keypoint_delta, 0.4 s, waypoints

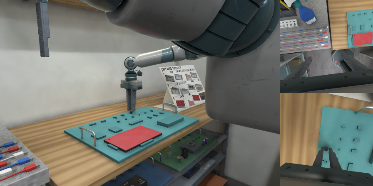R -47 306 1061, 0 100 -1, 73 -1 -68, 22. L -270 -4 411, 0 100 0, 66 0 75, 128. Base. Camera 345, 0 20 98, 100 0 0

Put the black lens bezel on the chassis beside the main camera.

R499506499500500502500501502 L500500500500500499500500499 B500500500
